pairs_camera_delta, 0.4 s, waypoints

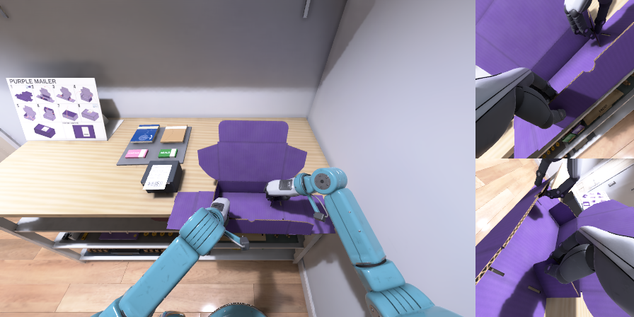R 128 141 627, 0 49 87, -97 -22 12, 0, tips 17 40 123, 21 53 125, 5 49 124. L -45 202 559, 0 69 73, -9 72 -68, 12, tips 15 -35 123, 21 -59 124, 4 -65 124. Base. Head 0 46. Camera 1398, 0 -70 -72

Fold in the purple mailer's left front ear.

R: position x=-2 y=+8 z=+4 rotation rx=-1.1 ry=-0.2 rz=-0.5 thumb thumb_x=-6 thumb_y=+28 thumb_z=-15 index index_x=-2 index_y=-25 index_z=-13 middle middle_x=+0 middle_y=-2 middle_z=-2 | L: position x=+3 y=+2 z=-1 rotation rx=-0.5 ry=+0.1 rz=+0.0 grip=+5 thumb thumb_x=+0 thumb_y=+4 thumb_z=+2 index index_x=+0 index_y=-4 index_z=+1 middle middle_x=+0 middle_y=+1 middle_z=+1 | base forward=+0 left=+0 turn_left=+0.0
